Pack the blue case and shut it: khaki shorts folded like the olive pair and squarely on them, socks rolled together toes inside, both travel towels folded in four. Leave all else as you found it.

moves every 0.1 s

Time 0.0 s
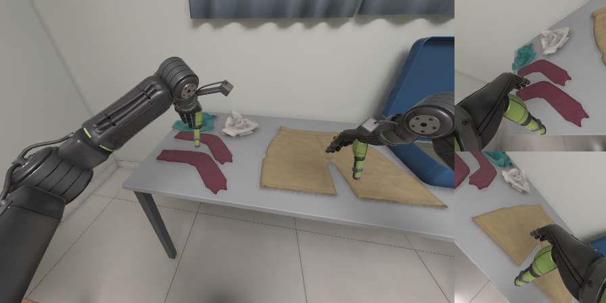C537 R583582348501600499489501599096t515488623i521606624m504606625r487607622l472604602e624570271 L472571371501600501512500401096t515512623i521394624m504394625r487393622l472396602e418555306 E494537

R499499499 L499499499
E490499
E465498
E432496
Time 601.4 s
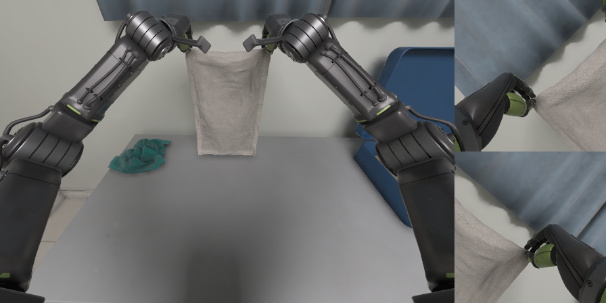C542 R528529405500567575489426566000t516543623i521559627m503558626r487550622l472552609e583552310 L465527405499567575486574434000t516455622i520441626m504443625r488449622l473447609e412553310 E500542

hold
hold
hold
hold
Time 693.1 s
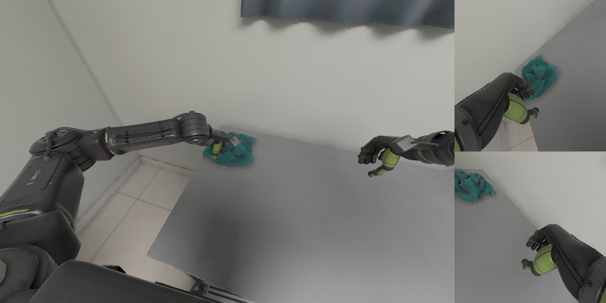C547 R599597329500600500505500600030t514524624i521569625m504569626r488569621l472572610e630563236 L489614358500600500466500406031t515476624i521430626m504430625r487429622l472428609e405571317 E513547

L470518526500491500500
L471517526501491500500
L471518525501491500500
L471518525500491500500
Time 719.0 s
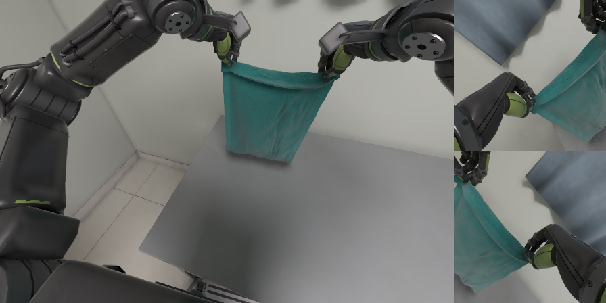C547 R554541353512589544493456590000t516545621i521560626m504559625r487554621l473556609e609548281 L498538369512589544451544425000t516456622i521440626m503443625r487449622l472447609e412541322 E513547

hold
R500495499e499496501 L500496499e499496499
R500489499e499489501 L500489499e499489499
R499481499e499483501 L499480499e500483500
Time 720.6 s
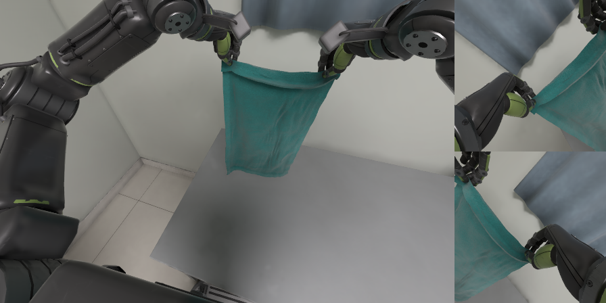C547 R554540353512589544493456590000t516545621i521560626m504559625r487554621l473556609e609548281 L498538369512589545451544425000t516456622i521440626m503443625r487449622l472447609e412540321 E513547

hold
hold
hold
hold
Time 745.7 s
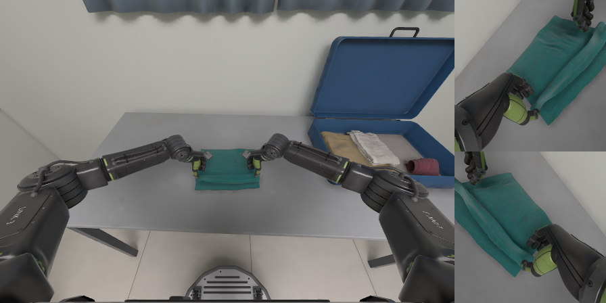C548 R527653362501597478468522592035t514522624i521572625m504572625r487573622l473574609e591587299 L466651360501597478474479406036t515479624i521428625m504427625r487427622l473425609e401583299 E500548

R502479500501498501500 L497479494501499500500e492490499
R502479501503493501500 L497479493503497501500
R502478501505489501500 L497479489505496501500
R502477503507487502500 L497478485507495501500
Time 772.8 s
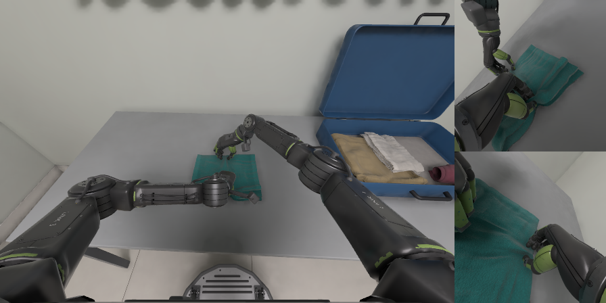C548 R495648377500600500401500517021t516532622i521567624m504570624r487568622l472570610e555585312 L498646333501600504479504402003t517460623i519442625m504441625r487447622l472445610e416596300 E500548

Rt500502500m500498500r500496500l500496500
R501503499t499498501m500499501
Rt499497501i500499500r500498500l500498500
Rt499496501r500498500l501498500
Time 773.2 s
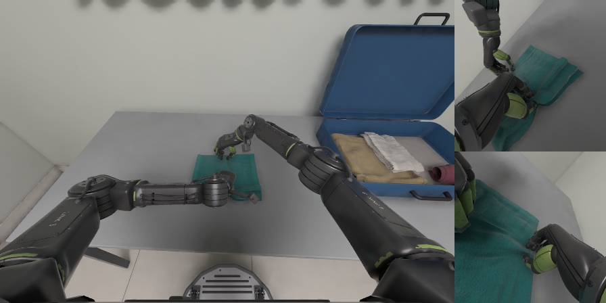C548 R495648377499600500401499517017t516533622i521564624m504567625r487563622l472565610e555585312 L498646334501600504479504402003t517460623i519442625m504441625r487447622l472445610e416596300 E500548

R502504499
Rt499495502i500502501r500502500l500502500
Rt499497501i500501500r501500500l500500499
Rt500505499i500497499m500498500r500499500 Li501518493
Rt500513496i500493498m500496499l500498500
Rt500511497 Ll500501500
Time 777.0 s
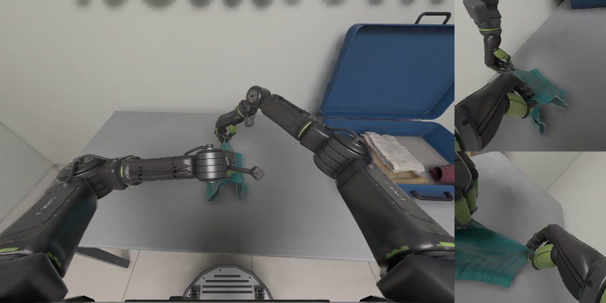C548 R496620378499600500401500517004t515542622i521560626m504561626r487553622l473555609e562573315 L497618335500600504480504402002t517460623i521442626m503442625r487449621l473447610e416584307 E500548

R500466502 L499466504e503483508
R500467503 L500467504e503483508
R500466503 L500466504e504482507
R500470503t504525488 L500470503e503484506
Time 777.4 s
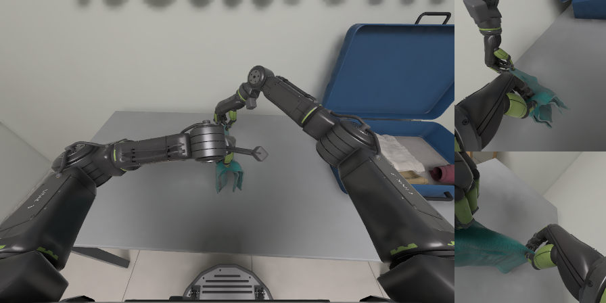C548 R496606380499600500401499517004t515542622i521560626m504561626r487552622l473554609e561565317 L497604337500600504480504402002t517460623i521442626m503442625r487449621l473447610e417576310 E500548

R500476502 L500476502
R500485501 L500485501
L500493500500499500500
hold
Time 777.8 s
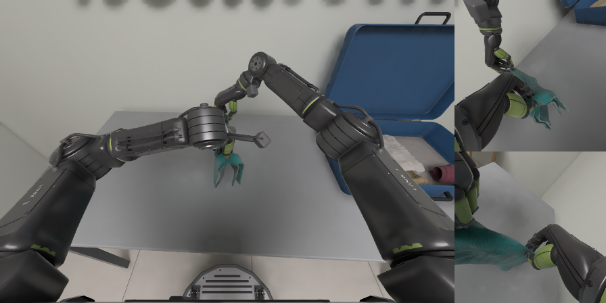C548 R496599381499600499401499517003t515542622i521560626m504561627r487552622l473554609e559561318 L497597338500600503480503402002t517460623i521442626m503442625r487449621l473447610e418572311 E500548

hold
hold
L500499499
hold
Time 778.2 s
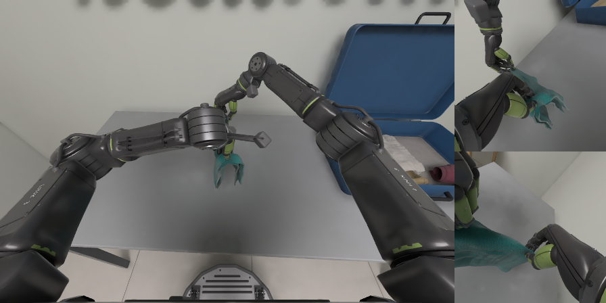C548 R495599381499600499401499517003t515542622i521560626m504561627r487552622l473554609e559561317 L497597338500600503480503402002t517460623i521442626m503442625r487449621l473447610e418572311 E500548

hold
hold
hold
hold
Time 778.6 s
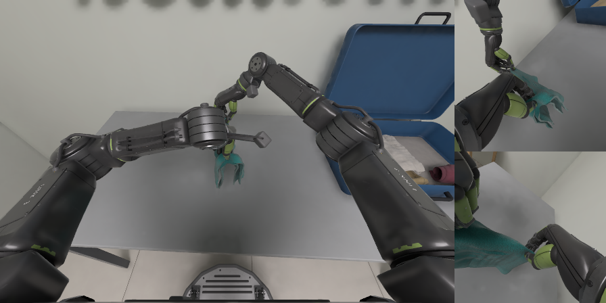C548 R495599381499600499401499517003t515542622i521560626m504561627r487552622l473554609e559561317 L497597338500600503480503402002t517460623i521442626m503442625r487449621l473447610e418572311 E500548

hold
hold
hold
hold
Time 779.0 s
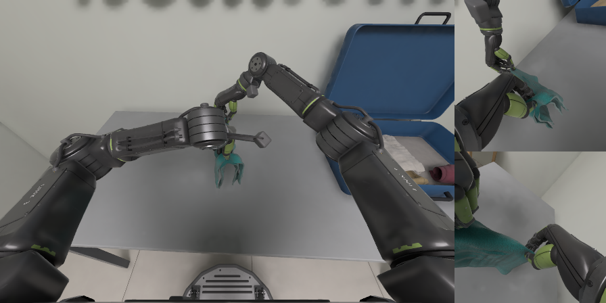C548 R496599381499600499401499517003t515542622i521560626m504561627r487552622l473554609e559561317 L497597338500600503480503402002t517460623i521442626m503442625r487449621l473447610e418572311 E500548

hold
hold
hold
L500499499
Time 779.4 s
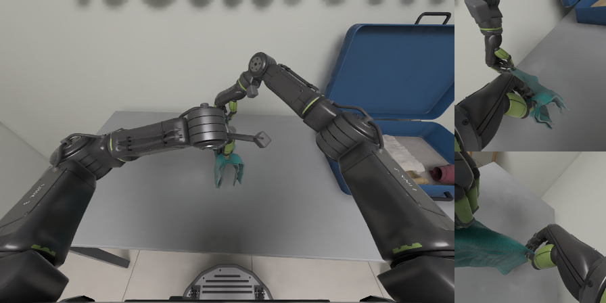C548 R496599381499600499401499517003t515542622i521560626m504561627r487552622l473554609e559561317 L497597338500600503480503402002t517460623i521442626m503442625r487449621l473447610e418572311 E500548

hold
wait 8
R500495499 L500495497
R500491499 L500492496
R500489499 L500490495
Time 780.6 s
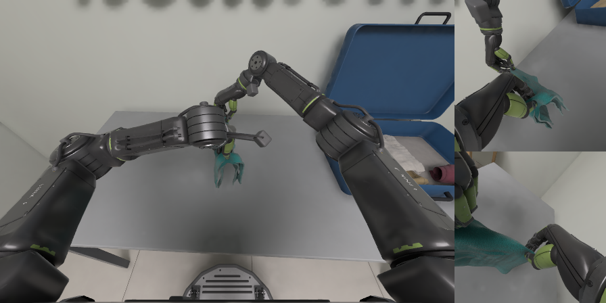C548 R495598381499600499401499517003t515542622i521560626m504561627r487552622l473554609e559560318 L497595337501600504480504402002t517460623i521442626m503442625r487449621l473447610e418572312 E500548

R501490500 L500491494
R501493500 L500493496
hold
L501499498m501510496
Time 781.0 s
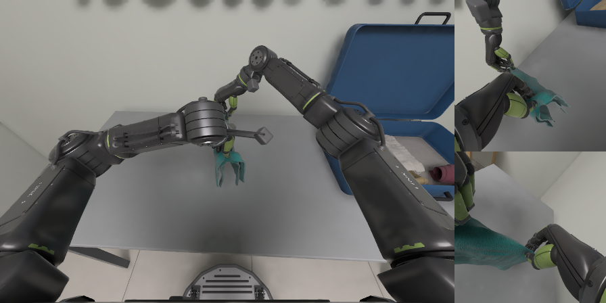C548 R495595382499600499401499517003t515542622i521560626m504561627r487552622l473554609e558559318 L496593336500600504480504402003t517460623i521442626m503442625r487449621l473447610e419570312 E500548

hold
hold
Lr500501500
hold
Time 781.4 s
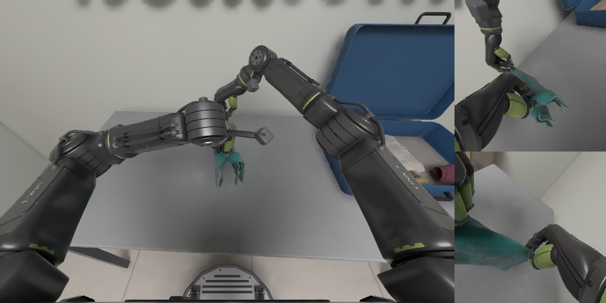C548 R495595381499600499401499517003t515542622i521560626m504561627r487552622l473554609e558559318 L497593336500600504480504402003t517460623i521442626m503442626r487449621l473447610e419570312 E500548

hold
L500499498
R500494499e498492500 L500494498e499495500
R500486499e498484500 L500486498e499486500
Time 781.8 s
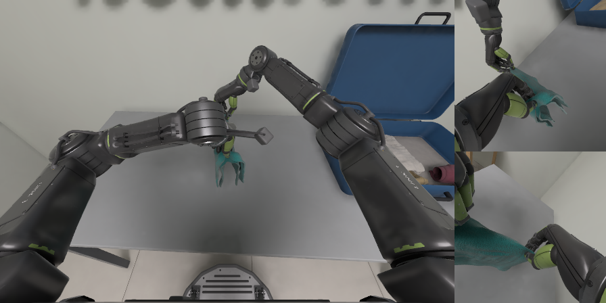C548 R495596381499600499401499517003t515542622i521560626m504561627r487552622l473554609e558558318 L496593336500600504480504402003t517460623i521442626m503442626r487449621l473447610e419570312 E500548

R501477500501500500500e498478500 L500478498e499479500
R501473499e497476500 L501475498e500477500
R501473499e497476500 L501474498e500477500
R501477499e497477500 L500478498e500479500
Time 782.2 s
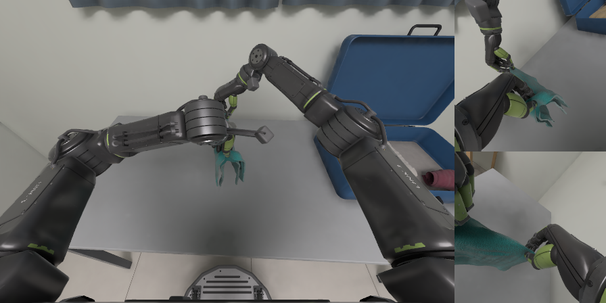C548 R495594381499600500401499517003t515542622i521560626m504561627r487552622l473554609e559558318 L497592336500600504480504402003t517460623i521442626m503442626r487449621l473447610e419570312 E500548

R501484499e498481500 L500484498e498484499
Le499492499
hold
hold
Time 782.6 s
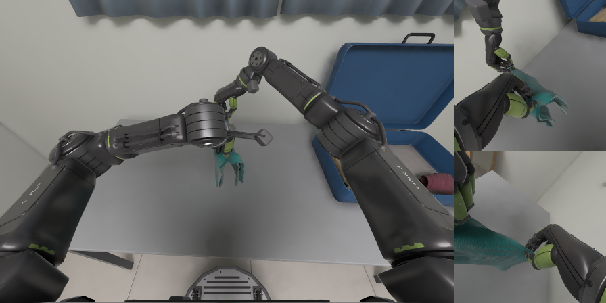C548 R495596381499600500401499517003t515542623i521560626m504561627r487552622l473554609e559559317 L496594336500600504480504402003t517460623i521442626m503442626r487449621l473447610e419571312 E500548

hold
hold
hold
hold
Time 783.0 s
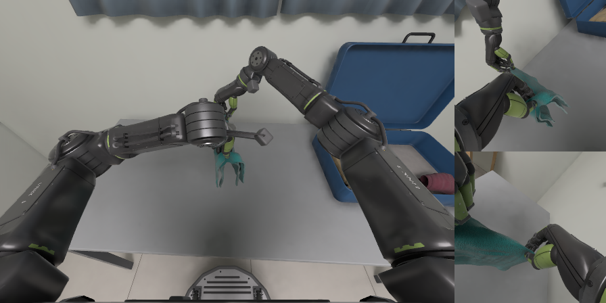C548 R496596381499600500401499517003t515542622i521560626m504561627r487552622l473554609e559559318 L496593336500600504480504402003t517460623i521442626m503442626r487449621l473447610e419570312 E500548

hold
hold
hold
B500498500
B501494500
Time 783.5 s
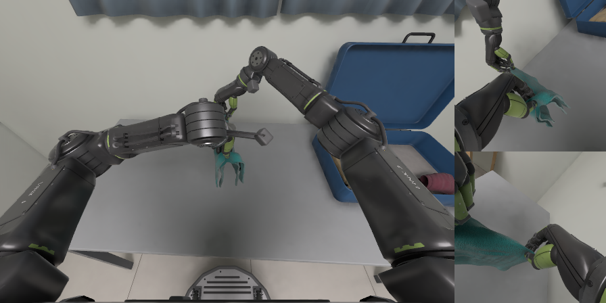C548 R496596381499600500401499517003t515542623i521560626m504561627r487552622l473554609e559559318 L497593336500600504480504402003t517460623i521442626m503442626r487449621l473447610e419570312 E500548

B502488500
B503482500
R504499500 B503475500
B504470500
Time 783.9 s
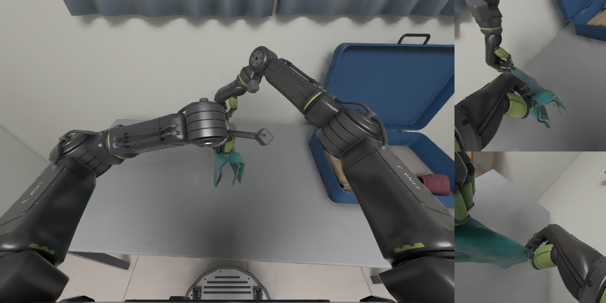C548 R496596381500600500401500516003t515542623i521560626m504561627r487552622l473554609e562559318 L497593336501600504480504402003t517460623i521442626m503442626r487449621l473447610e422570312 E500548

B505464500
B506459500
B506454500
B507450499
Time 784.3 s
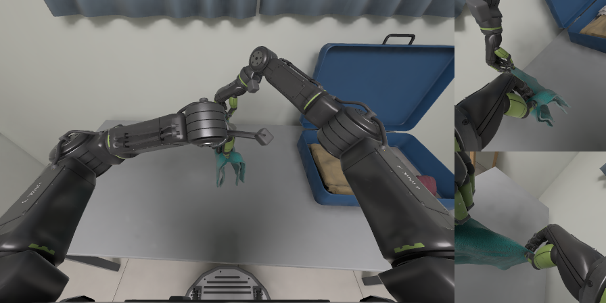C548 R496596381500600500401500517003t515542623i521560626m504561627r487552622l473554609e560559318 L497593336501600504480504402003t517460623i521442626m503442626r487449621l473447610e420570312 E500548

B507446499
B508443500
B508440500
B509438500
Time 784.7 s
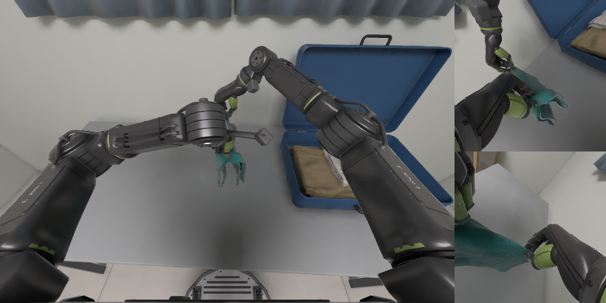C548 R496596381499600500401499517003t515542623i521560626m504561627r487552622l473554609e563559318 L497593336500600504480504402003t517460623i521442626m503442626r487449621l473447610e422570313 E500548

B509435499
B509433500
B509433500
B509433500
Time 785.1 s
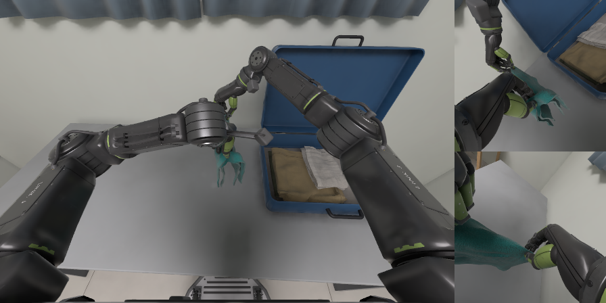C548 R495596381499600500401499517003t515542623i521560626m504561627r487552622l473554609e562559318 L496593336500600504480504402003t517460623i521442626m503442626r487449621l473447610e422570312 E500548

B509432499
B509433499
B509434500
B509435500
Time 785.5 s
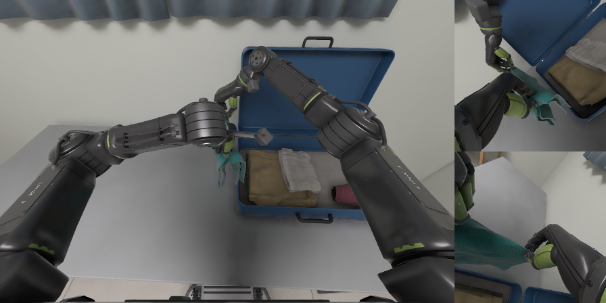C548 R496596381499600500401499517003t515542623i521560626m504561627r487552622l473554609e559559318 L496593336500600504480504402003t517460623i521442626m503442626r487449621l473447610e419570312 E500548

B508439500
B508440499
B508444500
B508448500
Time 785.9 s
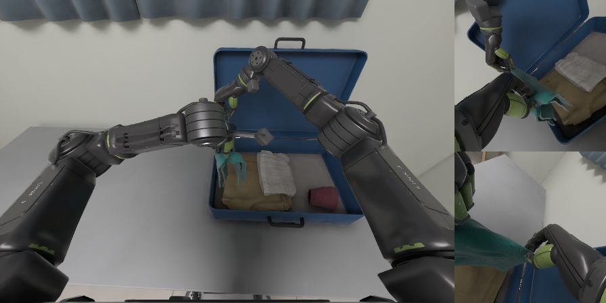C548 R495596381499600500401499517003t515542623i521560626m504561627r487552622l473554609e559559318 L496593336500600504480504402003t517460623i521442626m503442626r487449621l473447610e418570312 E500548

B506453500
B506457499
B505462500
B504468500
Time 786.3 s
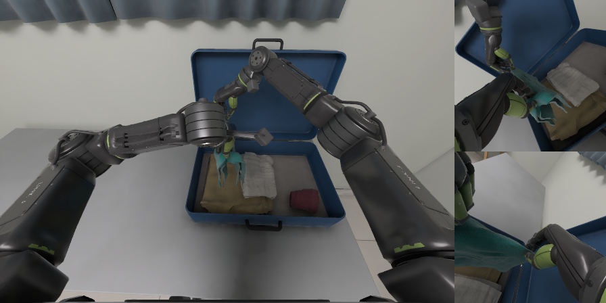C548 R495596381499600500401499517003t515542623i521560626m504561627r487552622l473554609e560559318 L496593336500600504480504402003t517460623i521442626m503442626r487449621l473447610e420570312 E500548

B504473500
B503479500
B502484500
B501491500
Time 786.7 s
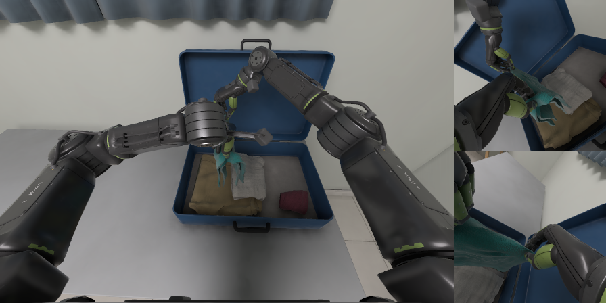C548 R495596381499600500401499517003t515542623i521560626m504561627r487552622l473554609e559559317 L496593336500600504480504402003t517460623i521442626m503442626r487449621l473447610e419570312 E500548

hold
hold
R498499498 L498499499
hold
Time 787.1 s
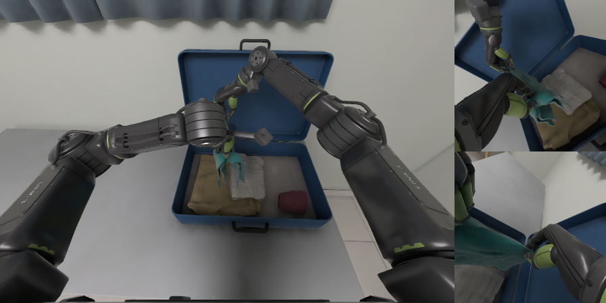C548 R495596381499600500401499516003t515542623i521560626m504561627r487552622l473554609e559559318 L496593336500600504480504402003t517460623i521442626m503442626r487449621l473447610e419570312 E500548

hold
hold
hold
L500499498 E500504
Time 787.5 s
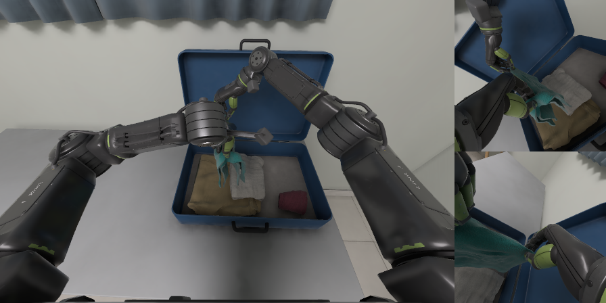C548 R495596381499600500401499517003t515542623i521560626m504561627r487552622l473554609e559559317 L497593336500600504480504402002t517460623i521442626m503442626r487449621l473447610e419570312 E500548

E500519
E500537
E500545
E500535
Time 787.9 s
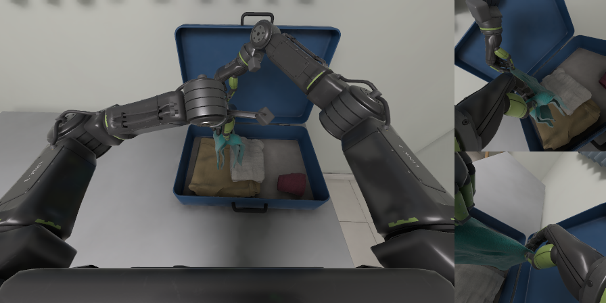C555 R495594383499600500401499517003t515542623i521560626m504561627r487552622l473554609e559557319 L497592337500600504480504402002t517460623i521442626m503442626r487449621l473447610e419569313 E500555

hold
hold
hold
hold
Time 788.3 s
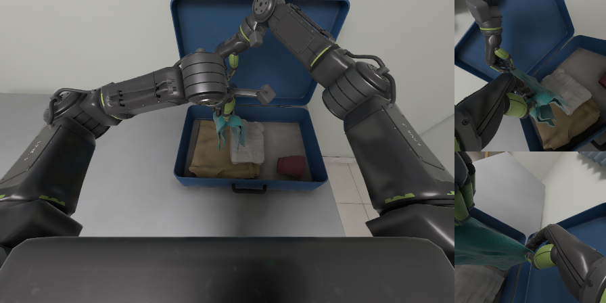C558 R495593384499600500401499517003t515542623i521560626m504561627r487552622l473554609e559556320 L496591338500600504480504402002t517460623i521442626m503442626r487449621l473447610e419568314 E500559

hold
hold
hold
hold
